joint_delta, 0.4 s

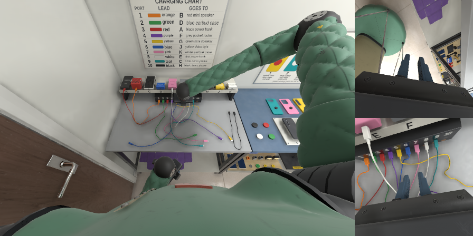R joints 96 37 -127 119 48 -64 108, 692 -143 921, 43 -7 -90, -17 -99 -1, 22. L joints -22 10 -41 138 1 -104 80, 277 -31 811, 4 -23 -97, 63 -75 20, 21. Torso joints 802. Base. Head -9 54. Camera 130 -14 1551, 57 -9 -82, -16 -99 0

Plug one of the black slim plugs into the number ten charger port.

R518620446539438539457500 L500500501502501498500500 T499 B500500500
